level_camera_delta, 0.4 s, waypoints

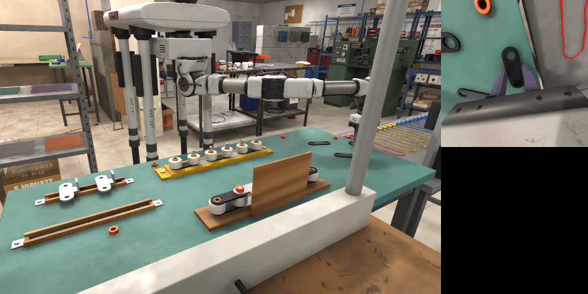R 557 384 988, 1 100 0, 92 -1 38, 32. Base. Camera 399, 1 38 92, 100 -2 0

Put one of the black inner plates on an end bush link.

R485437498500516500468 B500500500
